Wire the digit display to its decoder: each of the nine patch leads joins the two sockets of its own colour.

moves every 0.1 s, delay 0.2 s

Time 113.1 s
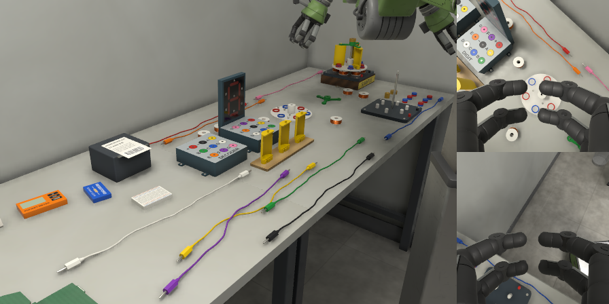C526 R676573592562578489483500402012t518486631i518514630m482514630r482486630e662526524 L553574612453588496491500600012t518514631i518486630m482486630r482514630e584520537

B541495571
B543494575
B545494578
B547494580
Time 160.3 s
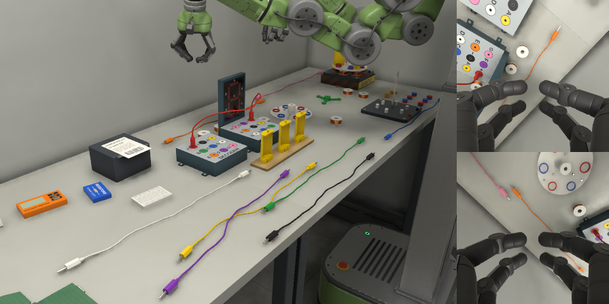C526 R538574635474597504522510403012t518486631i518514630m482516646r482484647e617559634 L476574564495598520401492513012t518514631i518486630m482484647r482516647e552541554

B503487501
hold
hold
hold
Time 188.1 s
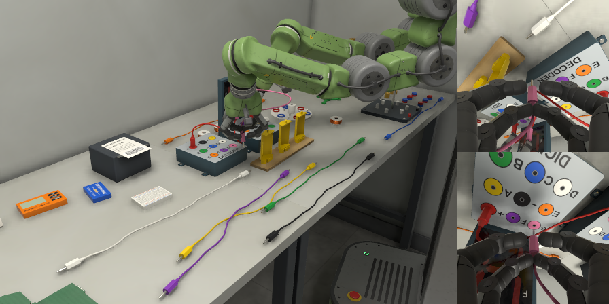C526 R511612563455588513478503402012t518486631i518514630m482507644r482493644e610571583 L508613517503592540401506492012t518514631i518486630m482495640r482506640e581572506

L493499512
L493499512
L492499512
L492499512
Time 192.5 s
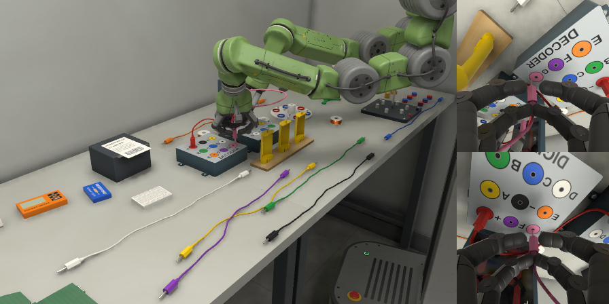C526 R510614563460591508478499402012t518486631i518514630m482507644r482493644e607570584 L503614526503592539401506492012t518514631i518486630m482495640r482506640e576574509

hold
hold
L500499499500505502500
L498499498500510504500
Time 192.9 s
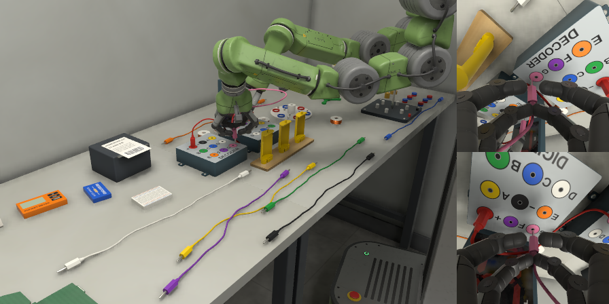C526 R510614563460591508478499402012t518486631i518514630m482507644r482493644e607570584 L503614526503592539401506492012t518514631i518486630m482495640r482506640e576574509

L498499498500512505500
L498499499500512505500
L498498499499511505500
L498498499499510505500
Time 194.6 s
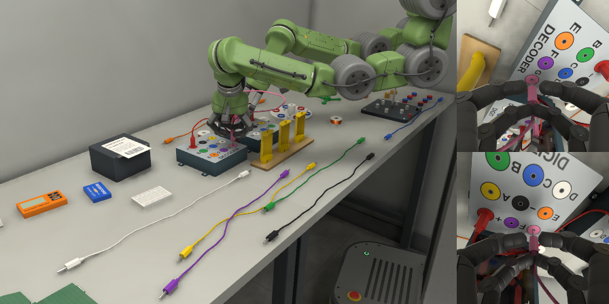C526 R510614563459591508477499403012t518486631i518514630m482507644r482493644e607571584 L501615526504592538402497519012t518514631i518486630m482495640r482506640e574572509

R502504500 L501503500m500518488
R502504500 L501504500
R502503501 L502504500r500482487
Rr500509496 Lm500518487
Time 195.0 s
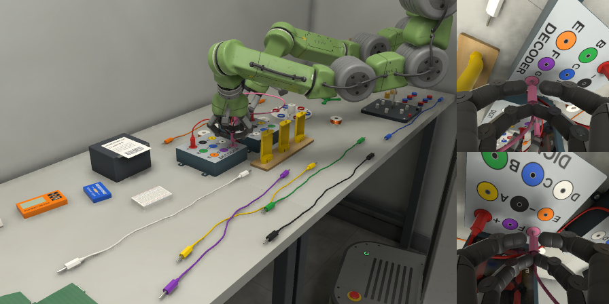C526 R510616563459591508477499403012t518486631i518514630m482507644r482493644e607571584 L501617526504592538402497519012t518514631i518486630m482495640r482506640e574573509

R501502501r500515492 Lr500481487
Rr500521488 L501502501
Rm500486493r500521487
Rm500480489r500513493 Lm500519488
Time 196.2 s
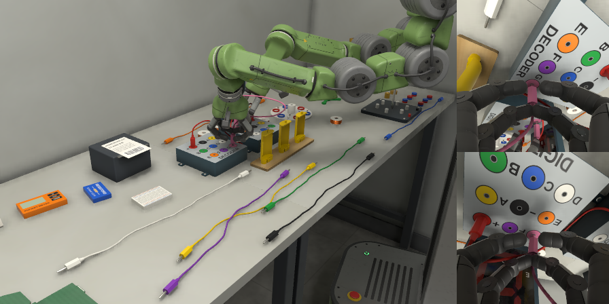C526 R510618563459591508477499403012t518486631i518514630m482503642r482493643e608572584 L501619526504592538402496519012t518514631i518486630m482495638r482506638e574574509

R504514500m500495498r500517494 L503513499r500480487
R504517500m500495498r500517493 L503515499m500519487
R504519500r500518492 L504516500m500519486
R504521499m500491497r500519490 L504518499m500518488
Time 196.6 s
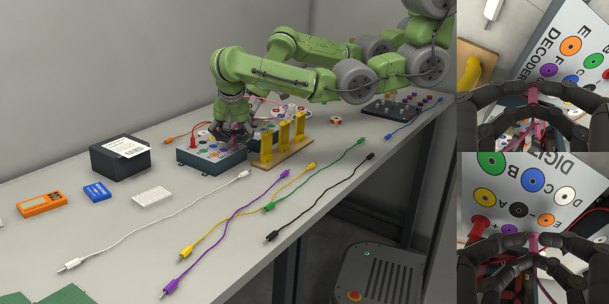C526 R510618563457590509477498403012t518486631i518514630m482506643r482496643e609573584 L502620526503592539402495519012t518514631i518486630m482495636r482506636e575575509

R505523499m500485496r500519490 L504518499m500517490
R506526499m500484496r500519489 L505520498m500517491
R503520500r500515492 L505520498498500498500
Rr500508496 Lm500517491
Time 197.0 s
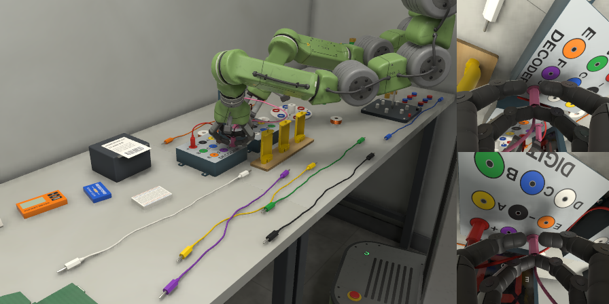C526 R511621563457590508477498403012t518486631i518514630m482507642r482497642e609574584 L502621526503592539402495519012t518514631i518486630m482496635r482507635e575576509

R499514501r500506498 L502515499m500516491
R497508503m500484495r500506498 L500509500
R495501504500500496500m500484494r500506498 L499502500
R494495505m500491497r500507498 L498496501
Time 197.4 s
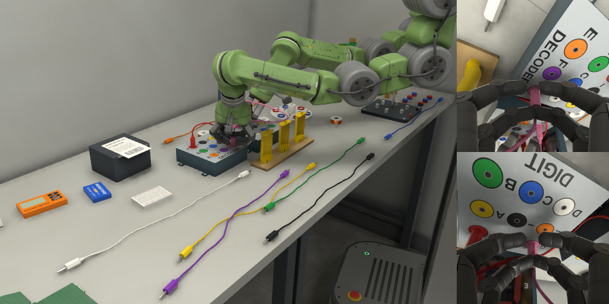C526 R512621562456590508478498403012t518486631i518514630m482504642r482494642e610575584 L502622526503592539402495518012t518514631i518486630m482497635r482508635e575576509

R495494504m500494497 L498496502
Rm500495497 L500497502
Rm500496497
R501498501 Lr500480487
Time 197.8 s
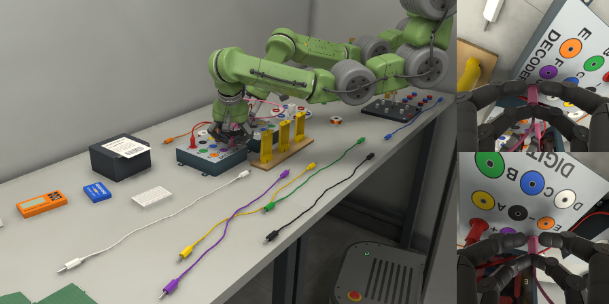C526 R510619563459591508478499403012t518486631i518514630m482503643r482492644e608573584 L501620526504592538402497519012t518514631i518486630m482495637r482506637e574575509

hold
Rm500494497 Lm500516494r500483493
Lm500497505r500503505
Lm500494506r500506506
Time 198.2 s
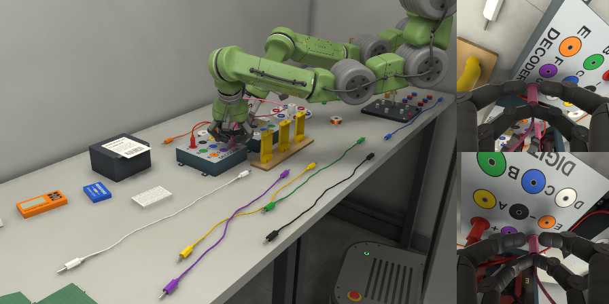C526 R510619563459591508478499403012t518486631i518514630m482505643r482494643e608573584 L501620526504593537402497519012t518514631i518486630m482495637r482506637e575574509

Lm500491506r500509506
Lm500491506r500509506
Lm500488506r500507504
L502502501m500484506r500503502
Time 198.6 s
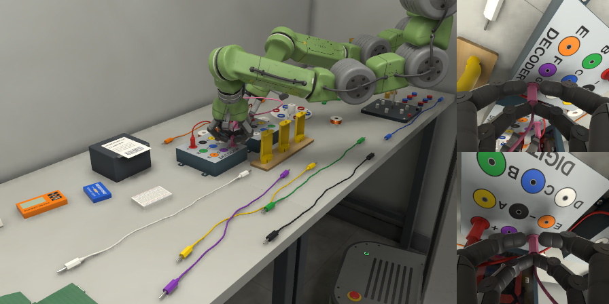C526 R510619563459591508478499403012t518486631i518514630m482506643r482494643e608573584 L501619526504593538402497519012t518514631i518486630m482492642r482510643e575574509

Lm500481506
Lm500478506
Lm500495502
Lm500507499
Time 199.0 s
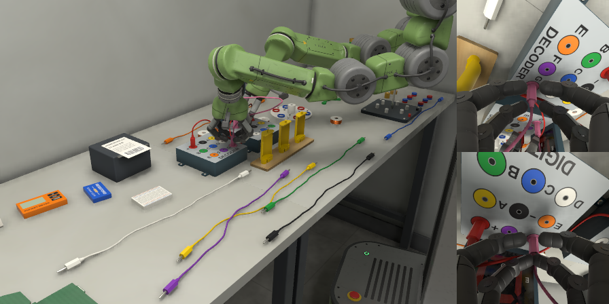C526 R510619563459591508478499403012t518486631i518514630m482506643r482494643e608573584 L501620526504593538402497519012t518514631i518486630m482481647r482516647e574574509

Lm500511498
Lm500509498
hold
hold
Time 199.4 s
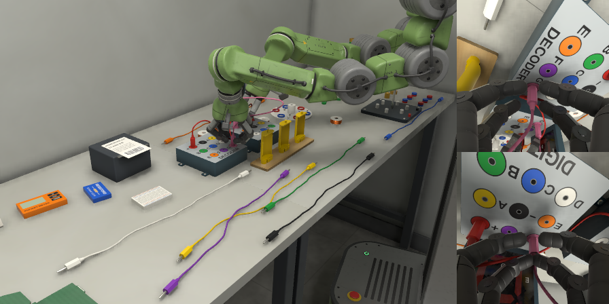C526 R510619563459591508478499403012t518486631i518514630m482506643r482494643e608573584 L501620526504593537402497519012t518514631i518486630m482480648r482516647e575574509

Lm500501499
L501500500
hold
hold
Rm500503503r500497503
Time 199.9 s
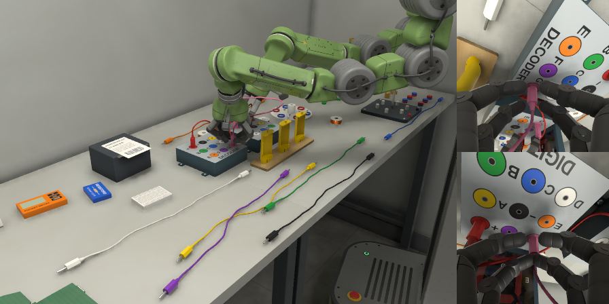C526 R510619563459591508478499403012t518486631i518514630m482506643r482494643e608573584 L501620526504593537402497519012t518514631i518486630m482484647r482516647e575574509

Rm500511503r500490503
Rm500510503
hold
hold
hold
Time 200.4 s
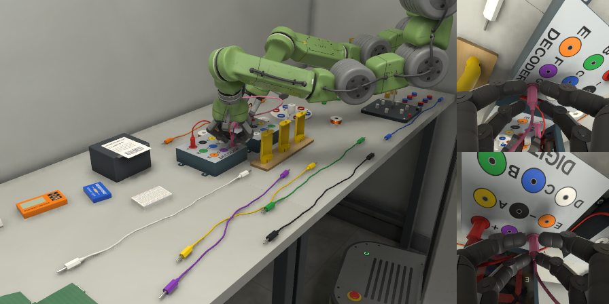C526 R510619563459591508478499403012t518486631i518514630m482513646r482487646e608573584 L501620526504593537402497519012t518514631i518486630m482484646r482516647e575574509

hold
hold
hold
hold
hold
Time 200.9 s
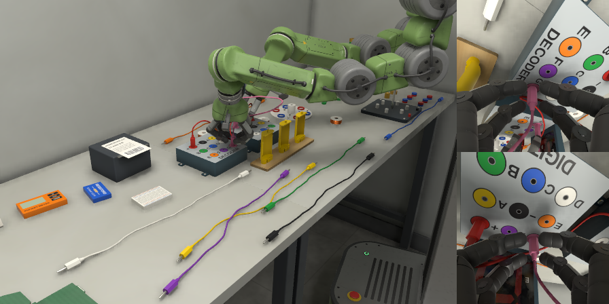C526 R510619563459591508478499403011t518486631i518514630m482516646r482484646e608573584 L501620526504593537402497519012t518514631i518486630m482484646r482516647e575574509

R502491500 L501491499
R504482500 L501482498
R505473500 L501473497
R506468500 L501468496
R505465500 L499464496
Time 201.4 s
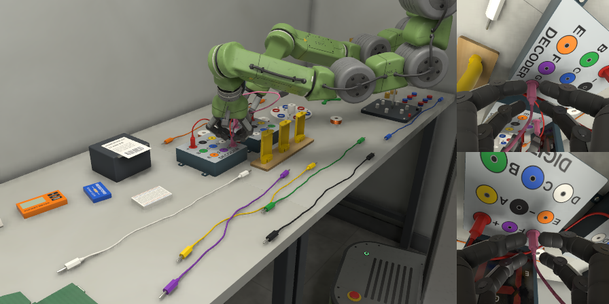C526 R511614563459591508478499403011t518486631i518514630m482516646r482484646e608571584 L501615525504593537402497519012t518514631i518486630m482484646r482516647e574571509

R504464501 L498463497
R499462503e493478499 L495461500e494487499
R495461505 L492460502
R489461507 L487459506
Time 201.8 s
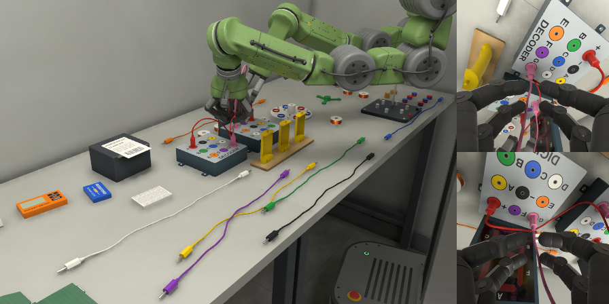C526 R512601563459591508478498403011t518486631i518514630m482516646r482484646e608567583 L500602524504593537402497519012t518514631i518486630m482484646r482516647e572564508

R483464509 L483462509
R477471511e487485500 L477469512e477467503
R475480513 L475476512
R483488509 L484486508
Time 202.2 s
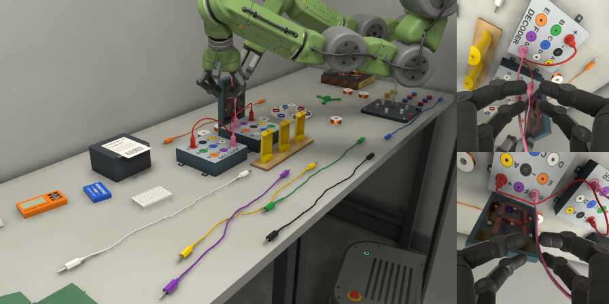C526 R506583566459591508478499403011t518486631i518514630m482516646r482484646e599554583 L493584526504593537402497519012t518514631i518486630m482484646r482516647e562549509

hold
hold
hold
hold
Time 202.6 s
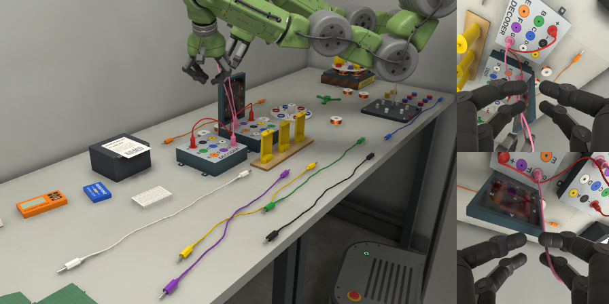C526 R499580569460591508478499403011t518486631i518514630m482516647r482484646e595551584 L487579529505593537402497519012t518514631i518486630m482484646r482516647e558545510

L501500501
B501501499
B505507492
B513517478
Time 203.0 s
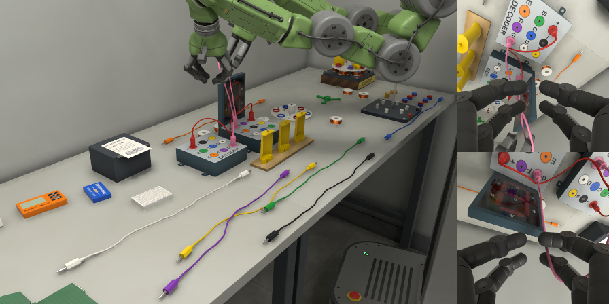C526 R500579569459591508478499403011t518486631i518514630m482516647r482484646e595551584 L487579529504593537402497519012t518514631i518486630m482484646r482516647e558545510

B522529463
B530538451
B534543445
B536545442
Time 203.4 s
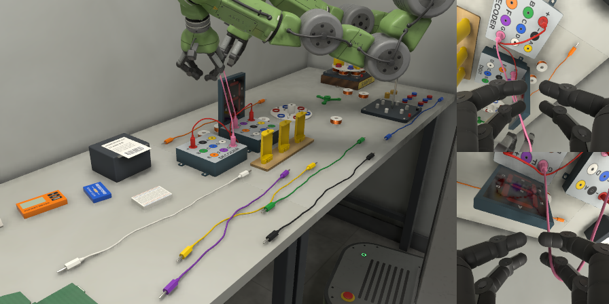C526 R494580577460591511470499405011t518486631i518514630m482518647r482484646e586551583 L477578538507593537404496526012t518514631i518486630m482484646r482516647e542546513

B534542444
B530536452
B522527464
B512516479
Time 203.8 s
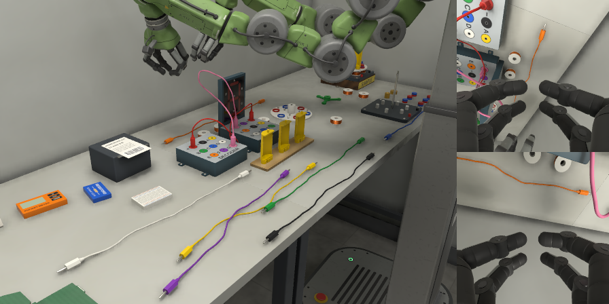C526 R477580592462591518456499410011t518486631i518514630m482517647r482484646e574551584 L456580555513593536409497541012t518514631i518486630m482484646r482516647e521545521

hold
hold
hold
hold
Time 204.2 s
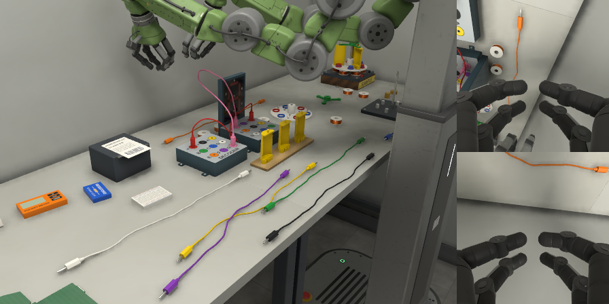C526 R472580601464591520449499414011t518486631i518514630m482516647r482484646e569551586 L448580566516593534412497547012t518514631i518486630m482484646r482516647e511545526

hold
hold
hold
hold
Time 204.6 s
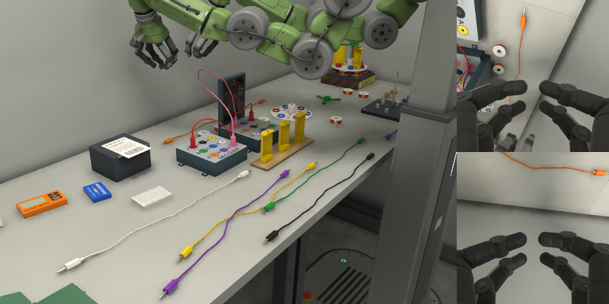C526 R474579600463591520450499414012t518486631i518514630m482516647r482484646e568551586 L450579566515593534412497547012t518514631i518486630m482484646r482516647e511545526

hold
hold
R507502505501497497500 L502501499498500501500
R511505510501494493500 L501503499496501502500
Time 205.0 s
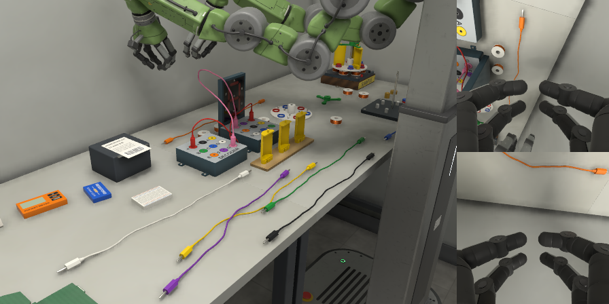C526 R473579600463591520450499414012t518486631i518514630m482516647r482484646e568551586 L449579566515593534412497547012t518514631i518486630m482484646r482516647e511545526

R518507516502491490500 L501504498495502504500
R523508520502489487500 L502505497493502505500
R526510521503488485500 L504505497492502505500
R526509521503488485500 L504506498492502505500
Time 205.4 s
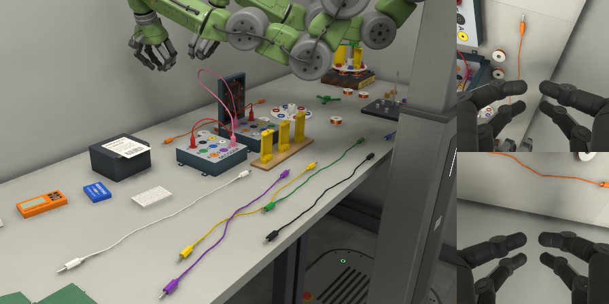C526 R477581604470593519457504410012t518486631i518514630m482516647r482484646e569550588 L449581565513595530413496549012t518514631i518486630m482484646r482516647e512546527

R525510521503488485500 L502506497492502505500
R524509521503487485500 L502506497492502505500
R524510520503487485500e499495508 L502506497492502505500
R524510521503488486500e499499508 L503507498492502505500
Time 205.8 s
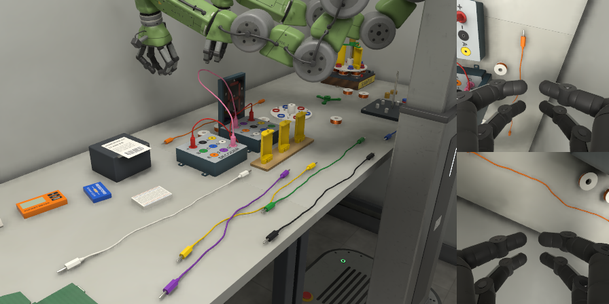C526 R489586613488597519476515404012t518486631i518514630m482516647r482484646e570546592 L449584563506598518414496552012t518514631i518486630m482484646r482516647e515547529

R524510521503488486500e497500507 L503506498492502505500
R524509520503488485500e497499507 L504506497492502505500
R524510520503488485500e498501506 L503506497492502505500
R523510520503487485500e499503506 L503506497492502505500
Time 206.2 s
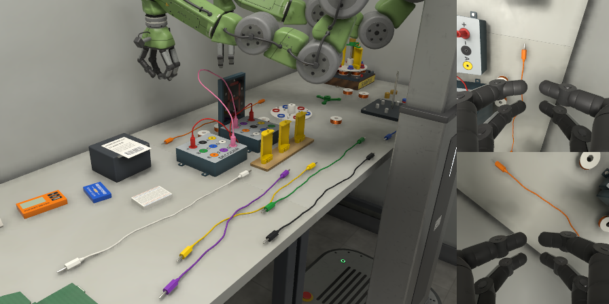C526 R499591622505597522499522402012t518486631i518514630m482516647r482484646e571545595 L449587562499600507416496555012t518514631i518486630m482484646r482516647e518549531

R523511520503487485500e498505505 L503507498492502505500
R523510520503488485500e499507504 L503507498492502505500e503504504
R523510520503488485500 L503507498492502505500e507506505
R523510520503487486500e501510503 L503506497492502505500e503503503
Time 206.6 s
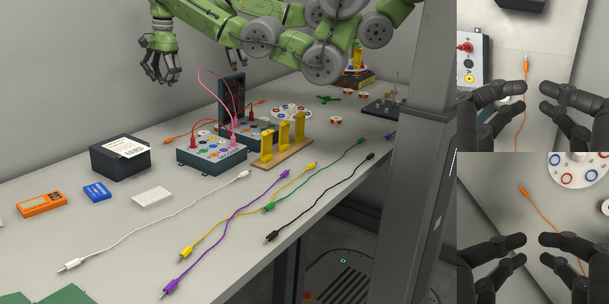C526 R509595631522594528523523405012t518486631i518514630m482516647r482484646e571546597 L450590560491599495418496558012t518514631i518486630m482484646r482516647e522552532

R523511519503487486500 L504507498492502505500
R523511519503488485500 L504507497492502505500
R522511519503488485500 L503506498492502505500
R522512519503487486500 L503507498492502505500
